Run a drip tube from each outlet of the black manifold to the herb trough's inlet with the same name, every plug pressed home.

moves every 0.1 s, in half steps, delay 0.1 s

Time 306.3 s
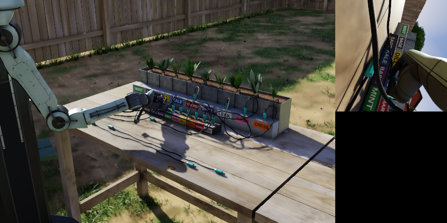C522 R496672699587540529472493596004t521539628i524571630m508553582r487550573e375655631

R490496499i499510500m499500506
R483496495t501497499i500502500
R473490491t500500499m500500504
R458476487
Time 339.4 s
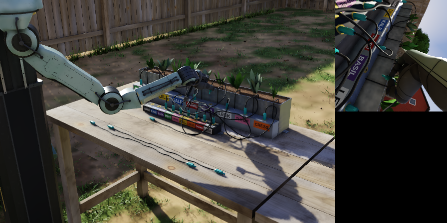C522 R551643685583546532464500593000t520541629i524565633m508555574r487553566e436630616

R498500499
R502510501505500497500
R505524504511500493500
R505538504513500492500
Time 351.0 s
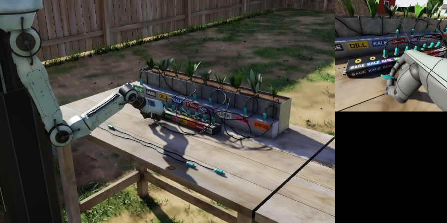C522 R478678683493586551599498517000t523541629i525567631m508554576r486552567e381660606

R492408493488462460500m500499500
R489398494484450451500t501513493i502487492r500499501
R494400504482448444500t501516491i503485490m500500501
R505406516481448441500t502519490i504482488
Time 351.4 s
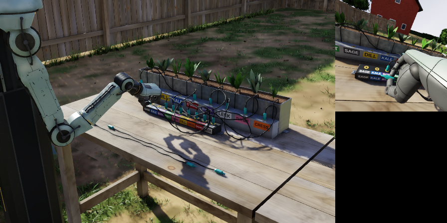C522 R476658682508591541583471547000t523541629i525567631m508554575r486552567e383660606

R515414532479450441500t502521489i504480487
R524420543480452439500t502522487i504479485
R527432555482454439500
R526446563481454441500
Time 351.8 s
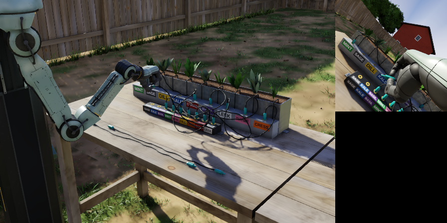C522 R481639690536586535540452578000t523541629i524567631m508554575r486551567e392657611

R525458571481454441500
R522476583482456444500
R521492591481456448500
R516508593479456449500
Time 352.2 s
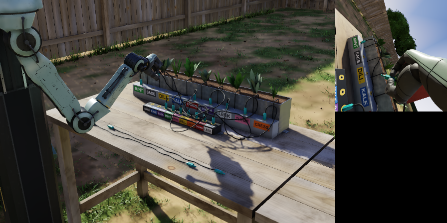C522 R488631707558571540489458590000t523541629i524567631m508554575r486551567e402652619

R512522592479458449500
R510534587481462454500
R512544581484466459500
R517544564488474471500
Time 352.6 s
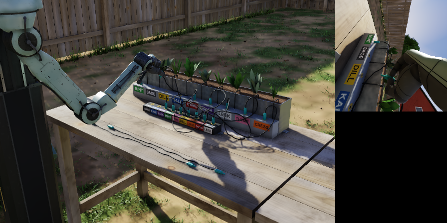C522 R491635728568554549451484586000t523541629i524567631m508554575r486551567e409646628

R524538543494486486500
R522530524497494495500
R515520513
R508510507
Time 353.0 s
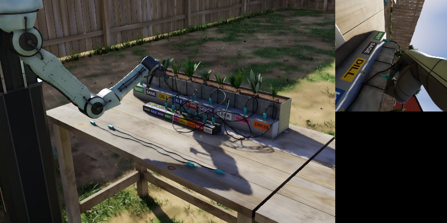C522 R496642737568549554441494581000t523541629i525567631m508554575r486551567e413641633

R504504501t502518490i504482488r500501500
R501502498500500500500t501513493i503486492m500500498r500501499
Rt500510495i502489494m500500499
hold
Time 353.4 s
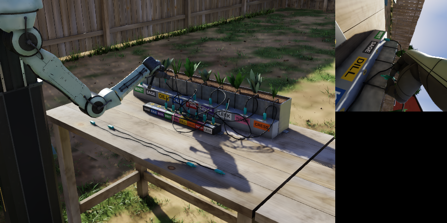C522 R497643737569549554441494581000t523541629i524567631m508554574r486552567e413641634

Rm500500501
R500504500501500498500
R499518497503500490500
R499532497507500485500
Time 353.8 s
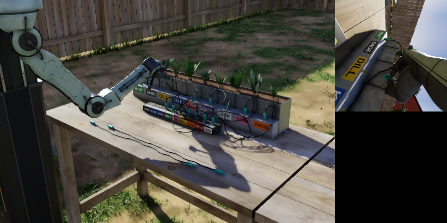C522 R497644737569548554441494581000t523541629i524567631m508554575r486552566e413641634

R498540499507500483500t501511494i503488493r500499501
R498542499507500485500
R498534499505500491500i502488493
R500524500t500510495i499489493
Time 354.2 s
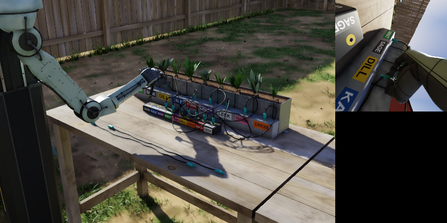C522 R497652737574537556441496580000t523541629i528567632m508554575r486552567e408645630

R500510500t501511494i500488492
Rt501510495i501489493
hold
hold
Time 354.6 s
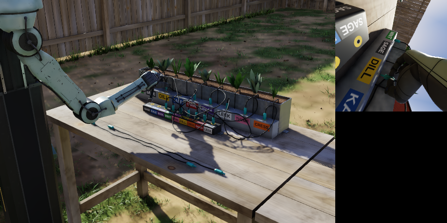C522 R497654737574536556441497580001t522541629i525567631m508554575r486551567e408646630

hold
hold
hold
hold
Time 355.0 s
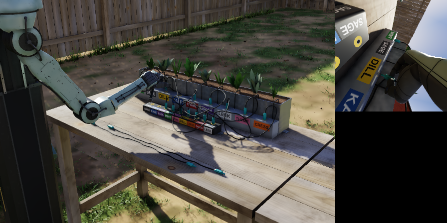C522 R497654737574536556441497580001t522541629i525567631m508554575r486551567e408646630

hold
R502504501
R505510504501500498500
R503510503
R499510502
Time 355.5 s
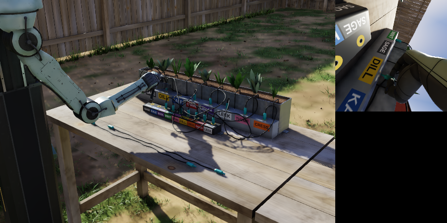C522 R498656738574536556441497580001t523541629i525567631m508554575r486551567e408645630

R500510500
R500510500
hold
Rt502513494i503488493
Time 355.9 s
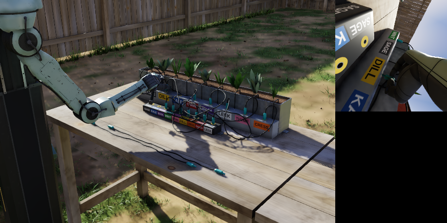C522 R498657738575535556441497580001t522541629i525567631m508554575r486551567e408646630

Rt502515493i503486491
Rt503517491i503484489
R501506498t503519490i502481487
Rt504521489i503480486
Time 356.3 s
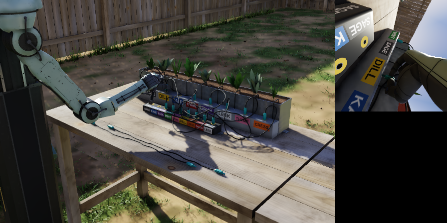C522 R497657738575536556441497580000t522541629i525567631m508554575r486551567e408646630

Rt504522488i504479486
R499508502
R498510499499500504500
R495510496496500513500
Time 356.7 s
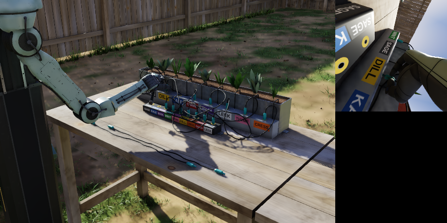C522 R498657738574536556441497580000t521541629i525567632m508554575r486551567e408646630

R495510496495500517500
R497510497496500511500
hold
hold
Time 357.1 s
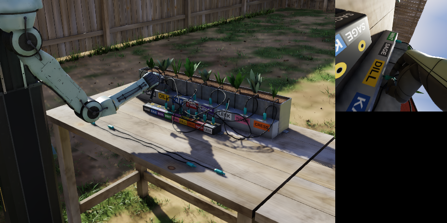C522 R497658737571543555441494581000t521542629i525567632m508554575r486551567e409645630

hold
hold
R498510499t506523486i506477482
R498512499t506525485i506475481
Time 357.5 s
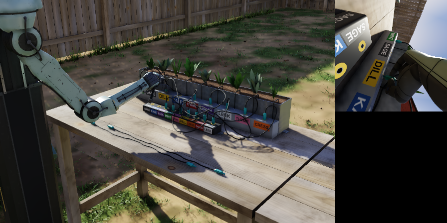C522 R497658737571543555441494581000t521542629i525567632m508554575r486551567e409645630

R498518499t506525484
R498524499
R498528499
R498538499499500502500i506475480
